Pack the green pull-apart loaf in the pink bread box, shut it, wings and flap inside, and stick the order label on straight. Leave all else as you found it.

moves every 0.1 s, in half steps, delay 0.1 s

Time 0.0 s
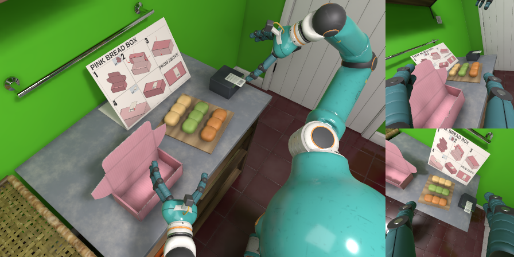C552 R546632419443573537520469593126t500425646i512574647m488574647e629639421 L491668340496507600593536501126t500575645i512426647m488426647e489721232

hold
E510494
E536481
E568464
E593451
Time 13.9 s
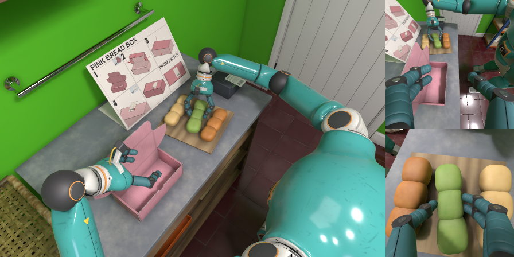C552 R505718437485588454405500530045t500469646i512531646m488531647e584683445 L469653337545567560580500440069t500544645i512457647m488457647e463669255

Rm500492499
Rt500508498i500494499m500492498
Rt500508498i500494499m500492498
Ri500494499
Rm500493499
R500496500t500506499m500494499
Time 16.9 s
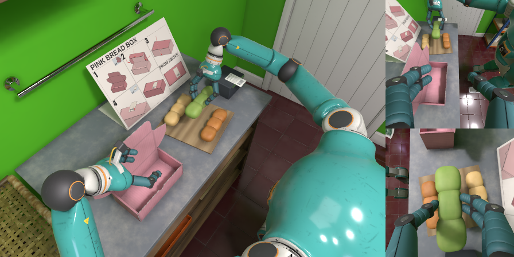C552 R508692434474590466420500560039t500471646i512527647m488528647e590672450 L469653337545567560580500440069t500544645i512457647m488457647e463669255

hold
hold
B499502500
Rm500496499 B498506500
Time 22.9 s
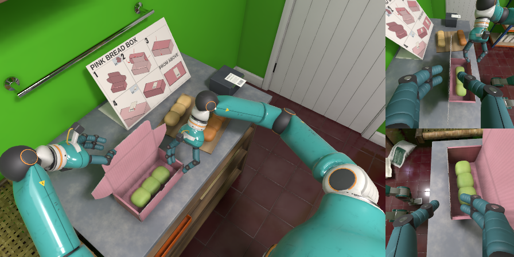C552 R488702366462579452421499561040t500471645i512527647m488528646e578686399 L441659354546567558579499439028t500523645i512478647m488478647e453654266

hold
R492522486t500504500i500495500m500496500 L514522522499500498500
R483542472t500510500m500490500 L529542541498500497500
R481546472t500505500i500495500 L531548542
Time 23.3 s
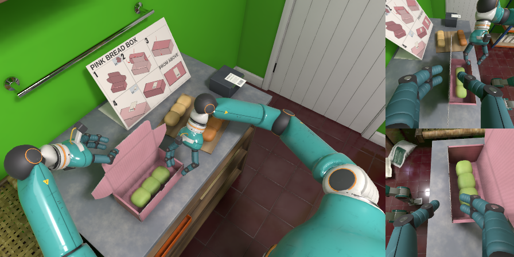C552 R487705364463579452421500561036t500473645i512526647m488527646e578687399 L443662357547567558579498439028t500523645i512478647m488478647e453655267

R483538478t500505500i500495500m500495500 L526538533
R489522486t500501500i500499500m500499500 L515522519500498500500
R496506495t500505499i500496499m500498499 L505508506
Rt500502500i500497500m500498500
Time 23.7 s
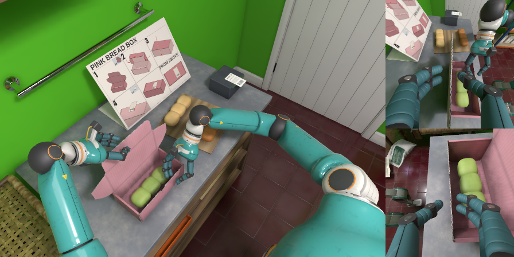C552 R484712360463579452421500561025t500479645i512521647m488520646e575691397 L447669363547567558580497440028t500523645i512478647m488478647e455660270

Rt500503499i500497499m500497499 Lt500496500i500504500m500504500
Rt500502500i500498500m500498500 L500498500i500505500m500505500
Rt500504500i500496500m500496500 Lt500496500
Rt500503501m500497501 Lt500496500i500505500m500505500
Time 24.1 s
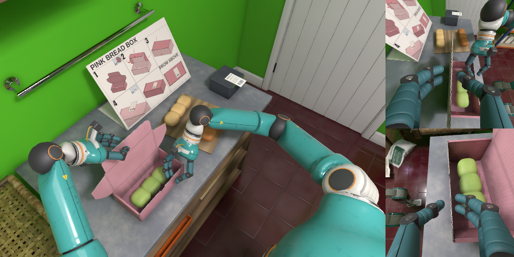C552 R484712360463579452421500561018t500482645i512518646m488517646e575691397 L447669363547567558580497440021t500520645i512482647m488482647e455660270

Rt500503501i500496501m500496501 Lt500496500i500505500m500505500
Rt500504500i500496500m500496500 Lt500496500i500505500m500505500
Rt500505500i500495500m500495500 Lt500496500i500505500m500505500
Rt500505500i500494500m500495500 Lt500496500i500505500m500505500
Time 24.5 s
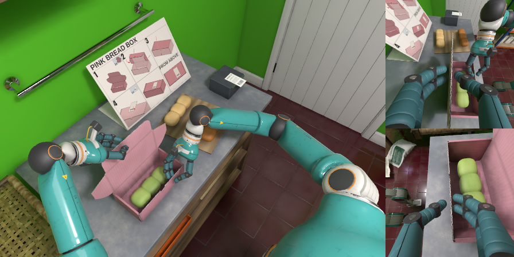C552 R484712360463579452421500561010t500486645i512514647m488513647e575691397 L447669363547567558580497440012t500516645i512487647m488487647e455660270

Rt500505500i500495500m500495500 Lt500496500i500505500m500505500
Rt500505500i500495500m500497500 Lt500496500i500505500m500505500
Rt500505500i500494500m500500499 Lt500496500i500505500m500505500
Rt500504498i500496498m500496498 Lt500496500i500504500m500504500
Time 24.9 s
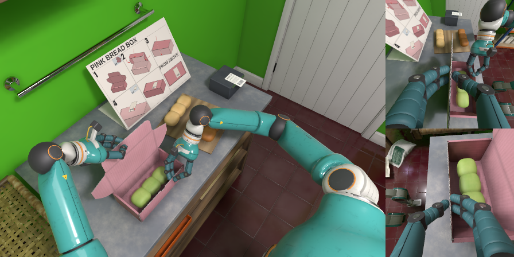C552 R484712360463579452421500561000t500492646i512509647m488509647e575691397 L447669363547567558580497440002t500511645i512492647m488492647e455660270

Rt500508495i500493496m500492496 Lt500499500i500501500m500501500
Rt500511493i500490494m500489495 Lt500496498i500504498m500504498
Rm500491496 Lt500491495i500507496m500507496
Ri500491496m500491497 Lt500487494i500510495m500510495
Rt500511495 L502500499501500502500t500488494i500509496m500509496
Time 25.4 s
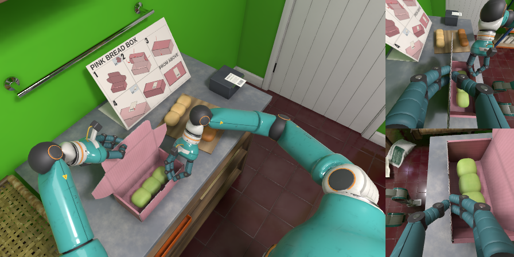C552 R484712360463579452421500561000t500493644i512507646m488508646e575691397 L447669363547567558580497440000t500509645i512494646m488495646e455660270

L506500495509500511500
L513502490517500522500
L514504486520500525500
L516506488518502526500i500510496
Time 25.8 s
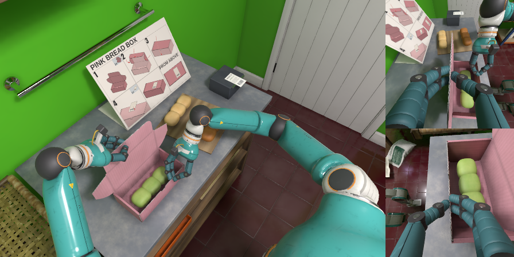C552 R484712360463579452421500561000t500493645i512507646m488507646e575691397 L449669362539566564579511440000t500509645i512494646m488495646e452665265

L516506488519502528500
L516508488521500527500
L514510489520500525500
L513512490518502526500
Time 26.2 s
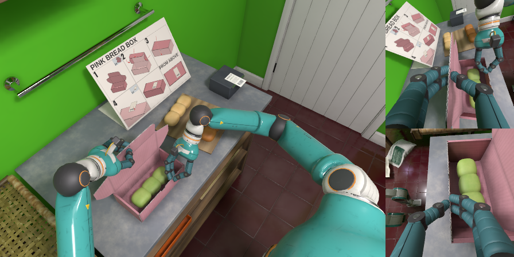C552 R484712360463579452421500561000t500493645i512507646m488507646e575691397 L452669360526562574575536444000t500509644i512493647m488496646e449672254

L513516490519502528500t500489495i500512494m500507497
L513520490519500528500e500538464
L511522491518500526500
L509524493518500526500
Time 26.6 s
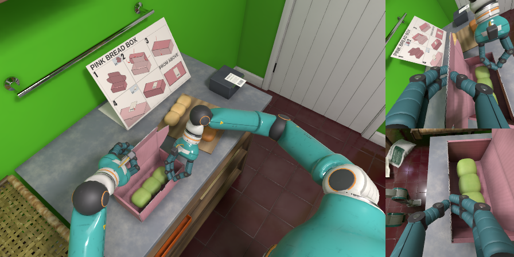C552 R484712360462579452421500561000t500493645i512507646m488507646e575691397 L455670357514553583565559452000t500508644i512492647m488496646e449678245

L511528494518500526500
L512530493517500525500
L512532493516500523500
L512534493513500520500
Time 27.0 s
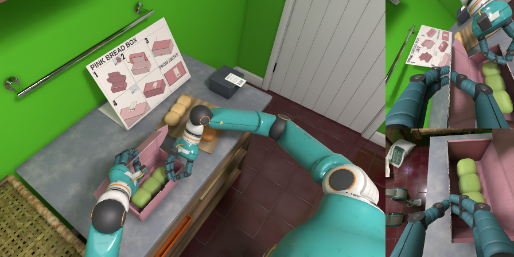C552 R484712360463579452421500561000t500493645i512507646m488507646e575691397 L457674355504542591551577462000t500508644i512494646m488494646e449685238

L511536494510502515500t500490496i500510496m500510496
L508534497506502511500t500493497i500507497m500509497
L506530498502500506500t500497499i500502500m500504499
L506526498501500502500t500500499i500498500m500501499
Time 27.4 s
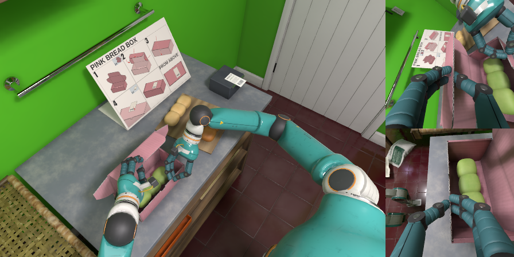C552 R484712360463579452421500561000t500493645i512507646m488507646e575691397 L460679354500535594542585468000t500509645i512496645m488491647e451692232

L508522497500500500500t500501499i500496500m500500499
L508522497500500500500t500502499i500495500m500500499
L508520497501500502500t500503499i500494500m500499499
L506520498t500508500i500491501m500495499
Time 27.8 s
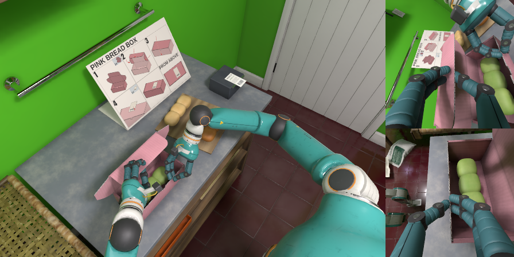C552 R484712360463579452421500561000t500493645i512507646m488507646e575691397 L461682352499533594540587470005t500512645i512492646m488487647e453695230

L504520499t500508500i500492501m500496499
L501522502t500505501m500497499
L500526503t500501500
L500524503m500502499
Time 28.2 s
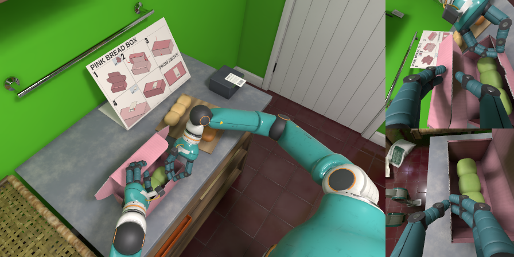C552 R484712360463579452421500561000t500493645i512507646m488507646e575691397 L462685352499532595540587471021t500519645i512484647m488479647e454697228

L497518502t500499500i500499500m500505499
L497510502m500507499
Lm500508499
Lm500509498
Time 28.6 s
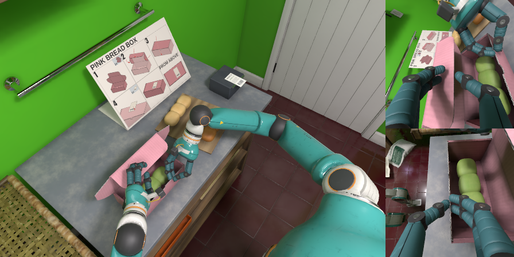C552 R484712360463579452421500561000t500493645i512507646m488507646e575691397 L462687352499532595539587471021t500519645i512483647m488478647e454698228

Lt500499500i500502500m500504499
Rt500510495i500493497m500492497 Lt500495499i500505499m500506498
Rt500505498i500497499m500496499 L493490491t500496499i500503499m500505498
Rt500499500i500501500m500501500 L486468476t500501500i500498500m500503499
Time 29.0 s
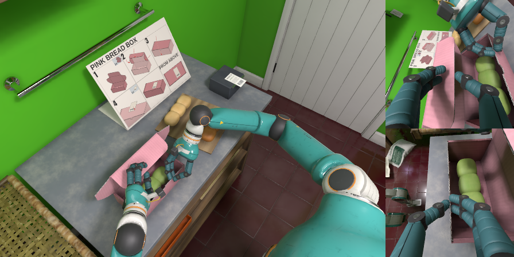C552 R484712360463579452421500561000t500493645i512507646m488507646e575691397 L462687352499533595540587470018t500517645i512486646m488478647e454698228

Rt500498500i500502500m500502500 L484456454t500506501i500492501m500499500
R501498502t500501500i500499500m500499500 L485456436t500507501
R509482511t500500499i500501500m500501500 L478468436492498493500i500494500m500498500e494460444
R520458525t500497500i500503500m500503500 L468476446482498484500t500503500i500497500m500499500e490454462
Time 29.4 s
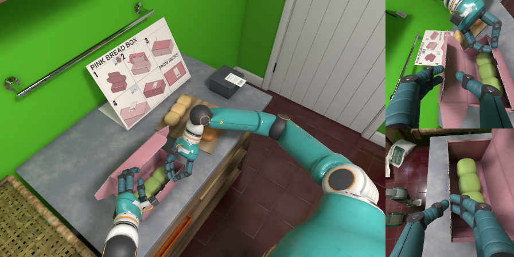C552 R484711361463579452421500561000t500491645i512508646m488509647e576691397 L459678340499534594541586469025t500521645i512480647m488479647e452691219

R525446539t500486500i500513500m500513500 L461480460476496479500
R526446546501498502500 L454484467474496477500
R523446555502498503500i500510500 L452486469475496474500
R523448561504500505500 L452488469475496474500
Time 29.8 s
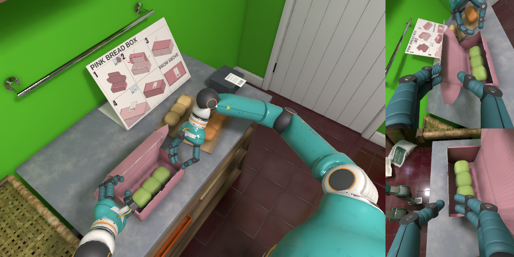C552 R490700370462579452420498560022t500480645i512518646m488519647e579685400 L450675331504550587555572456028t500523645i512478647m488478647e450681213

R522448564504500505500 L452488471473496475500
R521446565505500506500t500499500 L451490473473496475500
R517448563505500506500 L453494479474496477500
R511454560504500505500 L455500485474496477500
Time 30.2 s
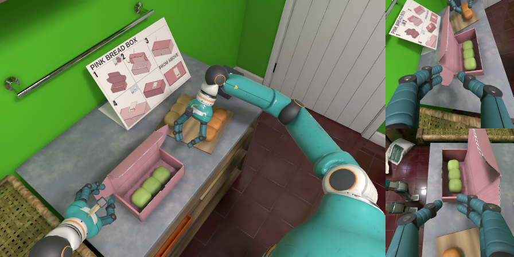C552 R494688384458579454421493560027t500477645i512521646m488522647e583678403 L440673324513564575568550446028t500523645i512478647m488478647e448673215

R494460558502500503500 L455506497473496475500
R474470554502500503500 L456516509473494475500
R451482548 L456524519474494477500
R435490543 L457530526474496477500
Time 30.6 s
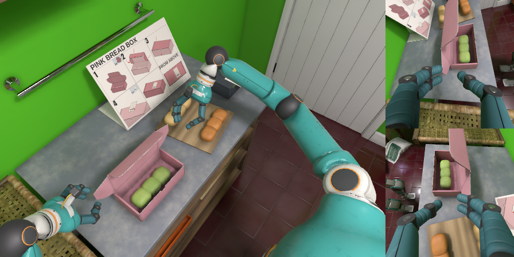C552 R491680396456578455421490560028t500477645i512522646m488522647e580672403 L431675324524575562577524441028t500523645i512478647m488478647e446668226

R448496528 L472522522482498484500
R477500510
L498500501498498501500
hold
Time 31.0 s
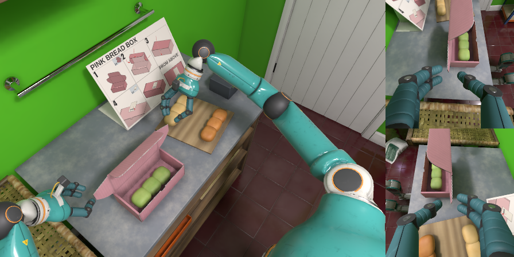C552 R483679401456578455421490560028t500477645i512522646m488522647e569667400 L426679327532578554579510439028t500523645i512478647m488478647e446665239

hold
hold
R498500501
R500500503 L500502500
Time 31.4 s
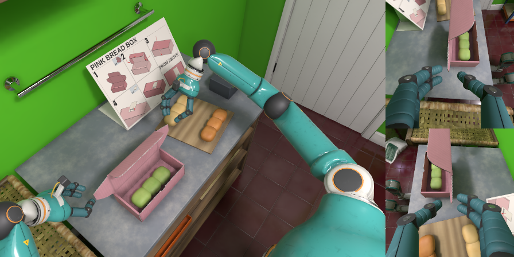C552 R483679401456578456421490560028t500477645i512522646m488522647e569667400 L426679327531578554579510440028t500523645i512478647m488478647e446665238

hold
hold
hold
R488518491500502497500 L503516520499502498500
R478536484498504494500 L507532538498504497500
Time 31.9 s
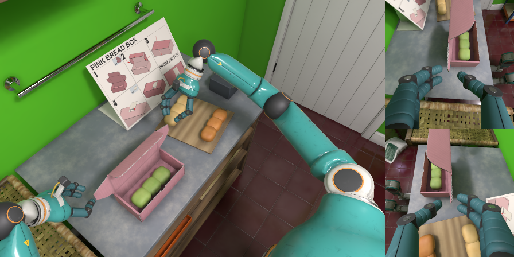C552 R483679401456578456421489560028t500477645i512522646m488522647e569667400 L426679327531578554579510440028t500523645i512478647m488478647e446665238

R478540482 L510538538498502497500
R482532484 L511532527
R484528482 L513530520
R485526484 L514528517
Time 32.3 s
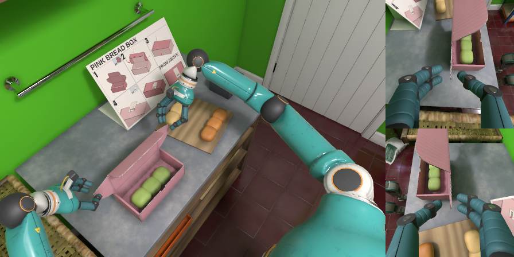C552 R478686398457579456422492562028t500477645i512522646m488522647e567671399 L428686335533579552578508438028t500523645i512478647m488478647e447668245

R491518492 L509520511
hold
L500498500
Rt500504500i500496500m500495500 Lt500496500i500504500m500504500
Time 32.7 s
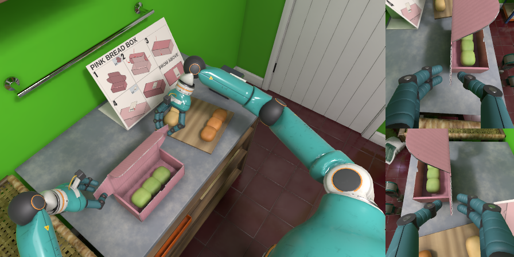C552 R476690396457579456422492562028t500477645i512522646m488522647e566673398 L430690337533579552578508438028t500523645i512478647m488478647e447670245

R500500500m500494500 Lt500495500i500505500m500505500
Rt500504500i500496500 Lt500495500i500505500m500505500
Rt500504500i500496500m500494499 Lt500495500i500505500m500505500
Rt500504500i500496500m500494499 Lt500495500i500505500m500505500
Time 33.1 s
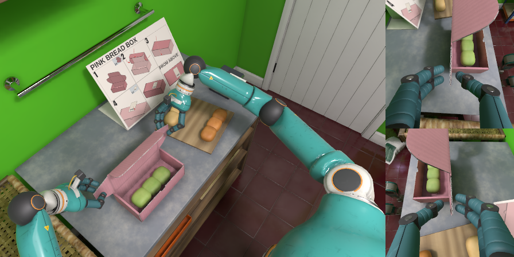C552 R476690396457579456422492562020t500481645i512518646m488517647e566673398 L430690337533579552578508438020t500519645i512482647m488482647e447670245

Rt500504500i500496500m500495500 Lt500495500i500505500m500505500
Rt500504500i500496500m500496500 Lt500495500i500505500m500505500
Rt500504500i500496500m500496500 Lt500495500i500505500m500505500
Rt500504500i500496500m500495500 Lt500495500i500505500m500505500
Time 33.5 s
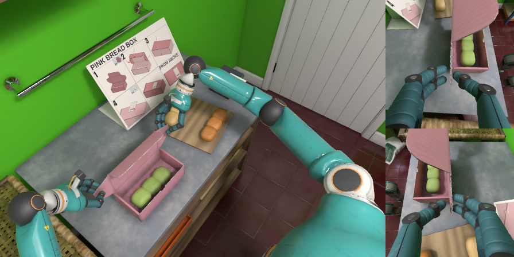C552 R476690396457579456422492562011t500485645i512514646m488512647e566673398 L430690337533579552578508438009t500513645i512487647m488487647e447670245

Rt500504500i500495500m500495500 Lt500495500i500505500m500505500
Rt500504500i500495500m500495500 Lt500495500i500506500m500505500
Rt500504500i500495500m500496500 Lt500498499i500502499m500502499
Rt500504500i500495500m500499500 Lt500495497i500504498m500503498
